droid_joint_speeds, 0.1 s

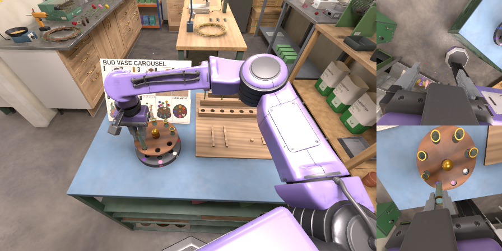R joints 109 15 73 84 -40 -97 119, 511 -5 173, -1 0 -100, -43 -90 0, 19. L joints 161 -17 -59 91 63 -115 -18, 374 453 443, 0 0 -100, 0 -100 0, 94. Torso joints 823. Base. Head -23 50. Camera 121 -30 636, 60 -25 -76, -38 -92 0

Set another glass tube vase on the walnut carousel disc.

[-0.25, 0.01, -0.02, 0.03, -0.32, 0.18, -0.02, 0.85, 0.00, 0.00, 0.00, -0.01, 0.00, -0.01, 0.01, 0.00, -0.002, 0.000, 0.000, 0.00, 0.00, 0.00]
